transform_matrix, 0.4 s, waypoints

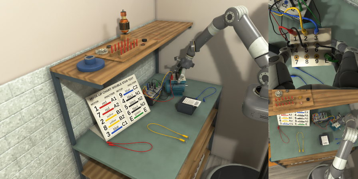R 663 -261 145, 35 14 -93, 36 -93 0, 125, tips 0 -80 175, 30 65 179, 0 68 178, -30 70 178. Base. Camera 161 1200 910, 47 -73 -49, -86 -51 -6
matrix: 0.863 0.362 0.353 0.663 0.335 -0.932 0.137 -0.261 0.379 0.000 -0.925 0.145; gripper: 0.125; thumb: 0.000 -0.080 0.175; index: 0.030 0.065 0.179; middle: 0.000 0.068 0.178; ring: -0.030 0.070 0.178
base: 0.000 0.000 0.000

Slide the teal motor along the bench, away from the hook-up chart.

matrix: 0.906 0.208 0.369 0.659 0.193 -0.978 0.079 -0.283 0.377 0.000 -0.926 0.147; gripper: 0.110; thumb: 0.000 -0.041 0.177; index: 0.030 0.051 0.180; middle: 0.000 0.051 0.179; ring: -0.030 0.052 0.180
